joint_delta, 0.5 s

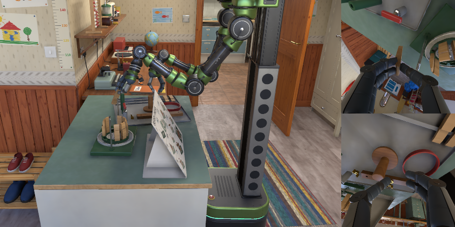R joints 1 7 108 40 -83 161, 534 -102 127, -13 37 -92, -84 -54 -10, 31, tips 0 -25 145, 12 23 146, -12 24 147. L joints -4 29 96 -30 -108 -62, 720 222 229, 60 -13 -79, -33 86 -39, 2, tips 0 10 144, 12 -10 146, -12 -9 147. Torso joints 640. Base. Camera 416 1827 790, 1 -92 -39, -100 -2 2

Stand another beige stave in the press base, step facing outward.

R555405592347528479500t500500500i500500500m500500500 L559643207416540335498t500475485i500521489m500523488 B500500500
